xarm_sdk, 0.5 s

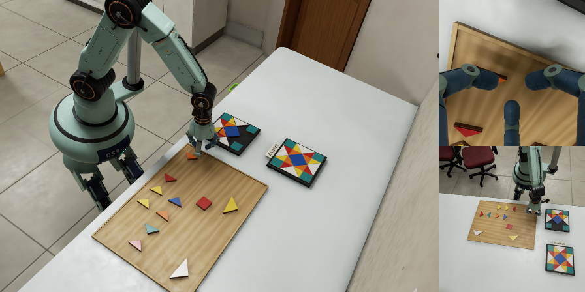R 331 186 49, 0 0 -100, 100 9 0, 32, tips 0 -24 133, 21 12 133, -21 12 132. Base. Camera 987 -475 1036, -45 53 -72, 70 71 8
arm.set_servo_cartesian([331.2, 185.8, 49.1, -179.9, -0.1, 95.1])
arm.set_gripper_position(191)
arm.move_thumb(0.0, -24.0, 132.8)
arm.move_index(20.6, 11.9, 132.8)
arm.move_middle(-20.8, 12.1, 132.3)
base.move(0.0, 0.0, 0.0)

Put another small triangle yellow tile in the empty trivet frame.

arm.set_servo_cartesian([348.0, 50.1, 49.9, -179.4, -0.1, 137.0])
arm.set_gripper_position(190)
arm.move_thumb(0.0, -24.2, 132.9)
arm.move_index(20.4, 12.5, 132.5)
arm.move_middle(-21.1, 12.2, 132.5)
base.move(0.1, 0.1, 0.0)
